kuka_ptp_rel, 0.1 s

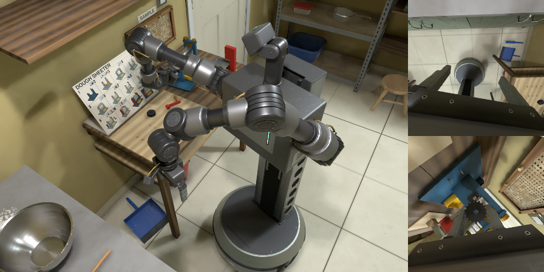R joints -49 126 -44 120 -57 -16 -56, -5 -737 136, -71 -56 -43, 33 -80 50, 43. L joints 142 -9 -136 83 -38 57 -172, 528 7 328, 0 0 -100, 0 -100 0, 110. Torso joints 689. Base. Camera 810 558 1213, -42 -54 -73, -75 65 -5

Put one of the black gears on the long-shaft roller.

R: PTP_REL {A1 -0.05, A2 -0.81, A3 0.32, A4 -0.80, A5 -0.54, A6 -0.27, A7 -0.17}
R: GRIP(33.6)
L: PTP_REL {A1 0.07, A2 -0.03, A3 -0.01, A4 -0.07, A5 -0.02, A6 0.12, A7 -0.03}
